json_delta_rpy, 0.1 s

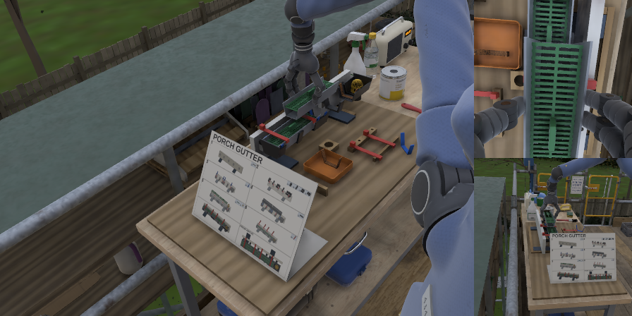R 335 -1015 228, 0 -1 -100, 77 -64 0, 66, tips 0 -44 176, 15 45 178, -15 45 178. Base. Camera 348 389 1050, 15 -78 -61, -99 -9 -13

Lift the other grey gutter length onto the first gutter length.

{"arm": {"position": {"x": 16.5, "y": 15.8, "z": 0.3}, "grip": 0.34}}
